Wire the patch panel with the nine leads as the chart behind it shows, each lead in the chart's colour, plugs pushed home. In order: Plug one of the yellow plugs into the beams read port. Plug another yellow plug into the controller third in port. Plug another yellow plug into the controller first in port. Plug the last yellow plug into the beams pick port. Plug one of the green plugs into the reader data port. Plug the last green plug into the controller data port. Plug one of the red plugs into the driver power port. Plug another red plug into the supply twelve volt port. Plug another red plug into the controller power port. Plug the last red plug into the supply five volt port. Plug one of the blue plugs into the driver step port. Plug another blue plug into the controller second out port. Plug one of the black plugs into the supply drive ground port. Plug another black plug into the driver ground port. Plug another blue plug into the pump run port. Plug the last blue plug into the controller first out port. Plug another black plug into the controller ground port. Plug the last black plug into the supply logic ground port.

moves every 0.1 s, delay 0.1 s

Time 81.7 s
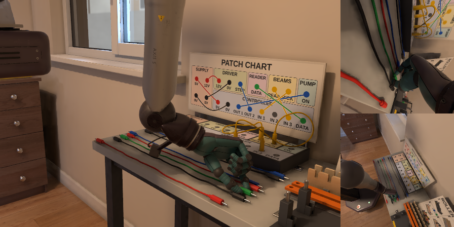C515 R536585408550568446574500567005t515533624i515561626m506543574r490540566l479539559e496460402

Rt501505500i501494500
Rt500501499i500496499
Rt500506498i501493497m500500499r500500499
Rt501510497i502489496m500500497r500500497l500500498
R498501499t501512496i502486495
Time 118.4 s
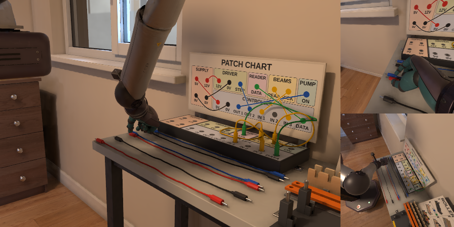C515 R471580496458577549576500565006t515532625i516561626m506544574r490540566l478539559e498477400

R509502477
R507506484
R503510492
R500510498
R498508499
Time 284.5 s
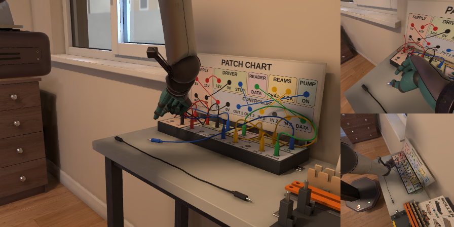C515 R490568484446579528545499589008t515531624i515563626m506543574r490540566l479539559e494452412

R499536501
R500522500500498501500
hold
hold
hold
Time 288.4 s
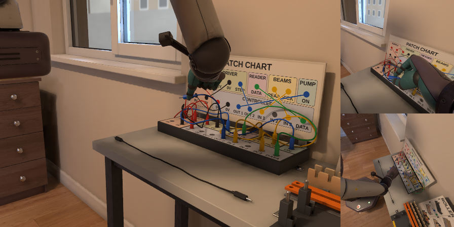C515 R514543458475580555545459580000t514536625i516555626m506545563r490542557l478542551e483439380

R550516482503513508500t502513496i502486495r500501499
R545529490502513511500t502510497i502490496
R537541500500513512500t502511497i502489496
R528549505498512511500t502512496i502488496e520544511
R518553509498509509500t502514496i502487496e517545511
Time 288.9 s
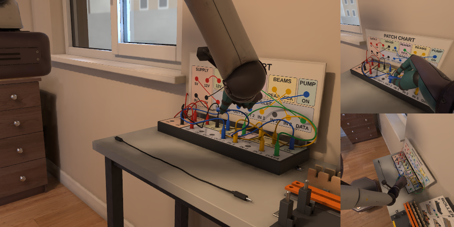C515 R535553453475574562564465568000t514535625i516555626m506545563r490543556l478542551e488451379

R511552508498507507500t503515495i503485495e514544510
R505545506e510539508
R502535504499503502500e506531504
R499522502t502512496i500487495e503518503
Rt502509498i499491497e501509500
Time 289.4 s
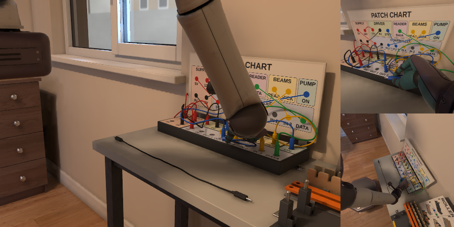C515 R539573455474573563572472563000t514536625i518555627m506545563r490543556l478542551e494470384

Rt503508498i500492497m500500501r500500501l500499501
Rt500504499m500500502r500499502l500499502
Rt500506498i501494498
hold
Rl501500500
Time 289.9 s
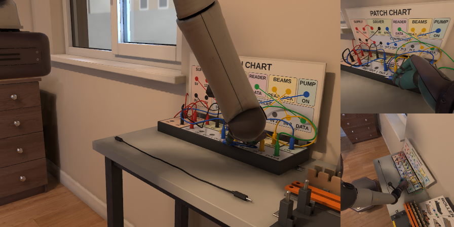C515 R539574456474573563573472563000t516540624i517551625m506545565r490542558l478541553e494472383

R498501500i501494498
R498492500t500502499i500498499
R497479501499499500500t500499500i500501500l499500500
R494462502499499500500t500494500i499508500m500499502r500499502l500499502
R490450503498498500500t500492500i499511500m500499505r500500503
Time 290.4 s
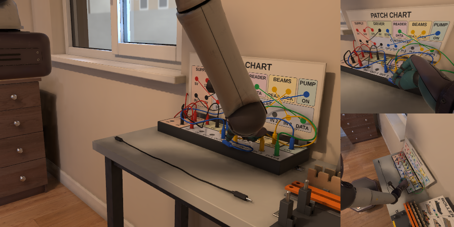C515 R539568456474574562572473563000t515538624i517553625m506544565r490542558l478541553e493465384

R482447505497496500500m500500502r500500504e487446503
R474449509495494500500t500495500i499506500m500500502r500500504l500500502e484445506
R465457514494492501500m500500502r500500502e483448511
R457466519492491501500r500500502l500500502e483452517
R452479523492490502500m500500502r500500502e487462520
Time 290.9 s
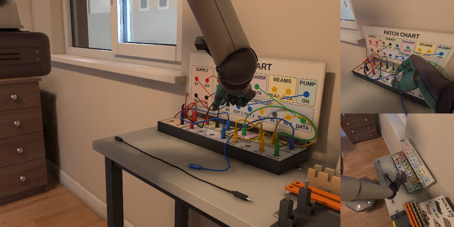C515 R527548460468578554567478571008t515530624i516563625m506544570r490541563l478540556e487442387

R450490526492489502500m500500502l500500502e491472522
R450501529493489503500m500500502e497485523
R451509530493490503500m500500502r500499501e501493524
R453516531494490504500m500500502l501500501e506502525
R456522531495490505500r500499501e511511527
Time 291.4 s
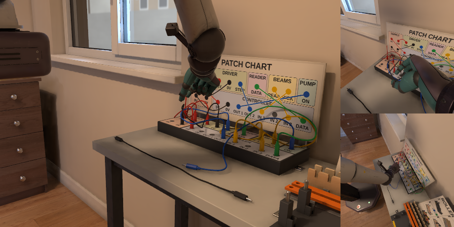C515 R505549472458582539555489583009t515530624i516563625m506544573r490541566l478540558e485434397

R461529531496489506500e515519530
R467535529497489507500m500500501l500499501e518529532
R475540523498490507500e519536531
R483543516499491507500e519541527
R491540509499494505500e515538520
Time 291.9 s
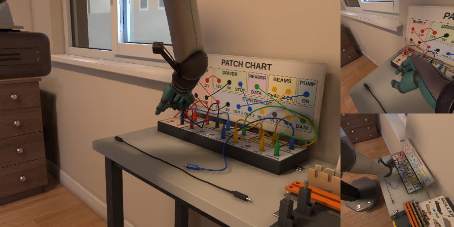C515 R491563483445579528543498590009t515530624i516563625m506544574r490540566l478539560e491444408

R496534504500496503500e512535512
R499522501
hold
hold
R499500499
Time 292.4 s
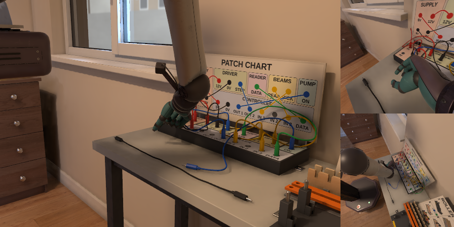C515 R490574484441577525538499592009t515530624i516563625m506544574r490540566l478539560e496456413

hold
R499499499t500501500
R500489497499500499500t500503500i500496499m500500499r500500499
R500477492499499498500t500501500i500499500m499500500r500501500
R503472478498498495500t500502500i500497500m500500499r500500499
R507474462497497492500t500499501i500502501m500500501r500500501e487467482
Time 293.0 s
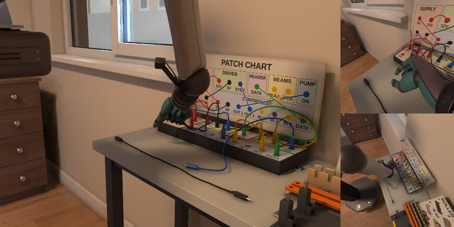C515 R490569483442578524538500592006t515532624i516562625m506544574r490540566l478539560e495453413

R513485450497498492500e489476476
R518495445498499494500e493488474
R523505445499501497500e498501475
R526511445500502499500e502510476
R529514447501504502500e505519477
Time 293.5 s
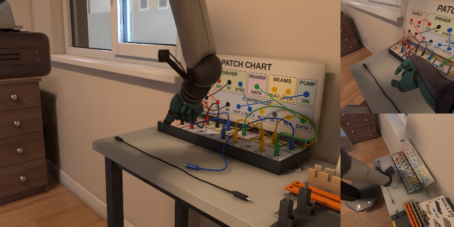C515 R498566461450584521537499593007t515531625i516563626m506544575r490540567l478539560e490443403

R531517448502505505500e507525478
R531520453502507506500
R529523458503507507500
R522525470502506506500
R514525481502504505500
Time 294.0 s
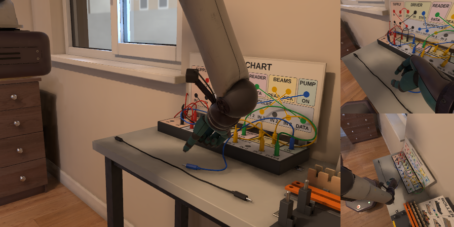C515 R512574440445579529545499589007t515531625i516563626m506544575r490540567l478539560e493454393

R506519491
hold
hold
hold
R498504499
R498509499e501509498
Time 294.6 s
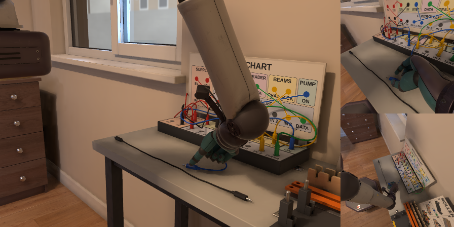C515 R515580436443576531547500588007t515531625i516563626m506544575r490540567l478539560e495464392

R498513499e501512497
R498513500e501512498
R499508500e501508500
Re501505500
Rt498506500i500494500
